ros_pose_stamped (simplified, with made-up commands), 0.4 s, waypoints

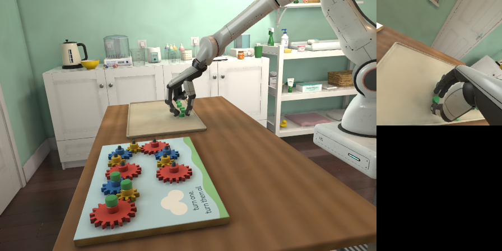R 632 -362 29, -1 1 -100, 90 -44 -1, 26, tips 21 42 177, 34 90 178, 9 90 178, -14 57 94, -31 55 84. Base. Camera 797 786 348, -15 -94 -31, -98 18 -5
pose: {position: {x: 0.6322, y: -0.3623, z: 0.0294}, orientation: {x: -0.847, y: -0.531, z: 0.002, w: 0.004}}
gripper: {position: 0.0263}
thumb: {thumb_x: 0.0214, thumb_y: 0.0423, thumb_z: 0.1769}
index: {index_x: 0.0338, index_y: 0.0902, index_z: 0.1777}
middle: {middle_x: 0.0092, middle_y: 0.0897, middle_z: 0.1780}
ring: {ring_x: -0.0140, ring_y: 0.0571, ring_z: 0.0936}
little: {little_x: -0.0306, little_y: 0.0553, little_z: 0.0844}
base: {forward: 0.0000, left: 0.0000, turn_left: 0.000}

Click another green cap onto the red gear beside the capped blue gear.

pose: {position: {x: 0.6322, y: -0.3616, z: 0.0263}, orientation: {x: -0.847, y: -0.531, z: 0.002, w: 0.003}}
gripper: {position: 0.0223}
thumb: {thumb_x: 0.0212, thumb_y: 0.0464, thumb_z: 0.1769}
index: {index_x: 0.0338, index_y: 0.0882, index_z: 0.1787}
middle: {middle_x: 0.0092, middle_y: 0.0867, middle_z: 0.1780}
ring: {ring_x: -0.0140, ring_y: 0.0571, ring_z: 0.0935}
little: {little_x: -0.0303, little_y: 0.0553, little_z: 0.0844}
base: {forward: 0.0000, left: 0.0001, turn_left: 0.000}
